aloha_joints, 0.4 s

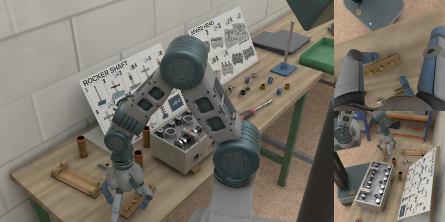R joints 89 -90 23 128 0 29 2, 368 -165 37, 0 0 -100, 100 -3 0, 83, tips 0 -47 156, 124 0 138, 0 54 157, -124 0 138. Torso joints 593. Base. Camera 72 556 908, 19 -80 -57, -98 -22 -1
[1.562, -1.566, 0.405, 2.230, 0.001, 0.510, 0.038, 0.52, 0.000, -0.047, 0.156, 0.124, 0.000, 0.138, 0.000, 0.054, 0.157, -0.124, 0.000, 0.138, 0.593, 0.000, 0.000, 0.000]

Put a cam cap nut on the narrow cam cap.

[1.565, -1.567, 0.425, 2.228, 0.000, 0.490, 0.035, 0.29, 0.000, -0.028, 0.128, 0.123, 0.000, 0.138, 0.000, 0.034, 0.132, -0.124, 0.000, 0.138, 0.592, 0.000, 0.000, 0.000]
